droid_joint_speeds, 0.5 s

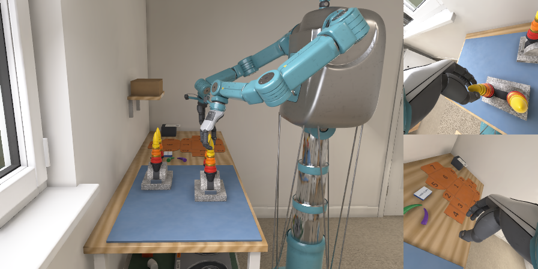R joints 55 42 -76 70 39 -93 128, 471 -429 241, 0 0 -100, -10 -99 0, 40, tips 15 19 125, 24 74 126, 6 74 126. L joints 50 9 -74 77 30 -97 115, 443 50 240, -17 -22 -96, -58 -77 28, 18, tips 15 -30 125, 24 -63 125, 6 -63 125. Torso joints 554. Base. Camera 514 1286 573, -3 -97 -23, -100 2 1

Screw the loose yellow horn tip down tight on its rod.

[0.00, 0.00, 0.00, 0.00, 0.00, 0.00, 0.00, 0.58, 0.000, 0.000, 0.000, 0.000, 0.000, 0.000, 0.000, 0.000, 0.000, 0.17, 0.32, -0.27, 0.22, 0.31, 0.87, -1.88, 0.97, -0.002, 0.002, 0.000, 0.000, 0.003, -0.002, 0.000, 0.001, -0.001, 0.000, 0.000, 0.000, 0.000]
